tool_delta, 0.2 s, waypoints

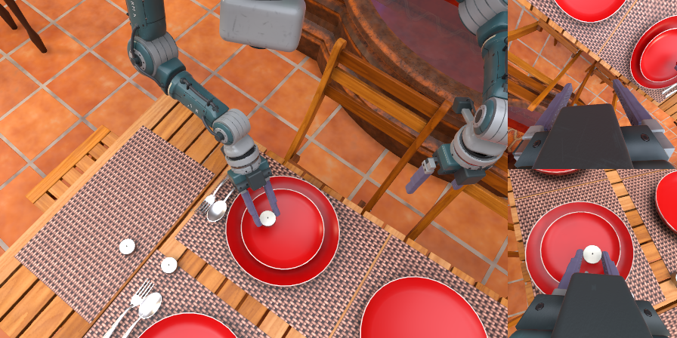R 27 841 279, 31 79 -53, -86 0 -51, 36. L 345 695 291, 0 100 0, -100 0 -10, 80. Camera 1636, 0 91 42, 100 0 0

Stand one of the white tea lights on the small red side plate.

R524471523504500495491 L500500500500500500500
